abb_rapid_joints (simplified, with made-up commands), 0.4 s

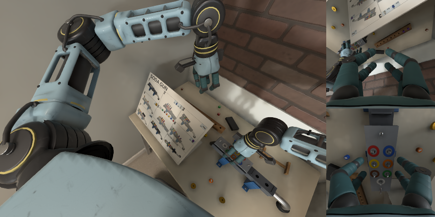R joints 97 44 -120 112 85 -65 -92, 417 -163 954, 0 0 -100, -94 34 0, 70, tips 19 -43 131, 19 43 131, -19 43 131, -19 -42 131. L joints 106 37 -85 103 -79 86 108, 475 68 1210, 17 -21 -96, 77 64 0, 19, tips 19 18 131, 19 -18 131, -19 -17 131, -19 17 131. Torso joints 806. Base. Camera 119 37 1498, 52 31 -80, 50 -86 0
T_ROB_R: MoveAbsJ [97.1,43.6,-119.9,112.0,85.1,-64.8,-91.7], v10, fine, tool0;
T_ROB_R: g_MoveTo 69.6;
T_ROB_R: Set_thumb [18.6,-42.9,130.6];
T_ROB_R: Set_index [18.6,42.9,131.0];
T_ROB_R: Set_middle [-18.6,42.7,131.3];
T_ROB_R: Set_ring [-18.6,-42.4,131.2];
T_ROB_L: MoveAbsJ [105.7,37.4,-85.4,103.4,-79.3,85.6,107.5], v10, fine, tool0;
T_ROB_L: g_MoveTo 19.0;
T_ROB_L: Set_thumb [18.7,17.7,131.0];
T_ROB_L: Set_index [18.6,-17.5,130.8];
T_ROB_L: Set_middle [-18.6,-17.3,131.0];
T_ROB_L: Set_ring [-18.6,17.2,131.1];
Set_torso [805.7];
Set_base [0.0,0.0,0.0];

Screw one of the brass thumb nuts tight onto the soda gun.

T_ROB_R: MoveAbsJ [98.3,44.0,-119.1,112.8,86.2,-66.0,-91.9], v20, fine, tool0;
T_ROB_R: g_MoveTo 70.6;
T_ROB_R: Set_thumb [18.6,-44.1,130.6];
T_ROB_R: Set_index [18.6,43.5,131.0];
T_ROB_R: Set_middle [-18.6,43.2,131.3];
T_ROB_R: Set_ring [-18.6,-43.3,131.2];
T_ROB_L: g_MoveTo 19.4;
T_ROB_L: Set_thumb [18.7,17.8,131.1];
T_ROB_L: Set_index [18.6,-17.9,131.0];
T_ROB_L: Set_middle [-18.6,-17.2,131.4];
T_ROB_L: Set_ring [-18.6,17.5,131.2];
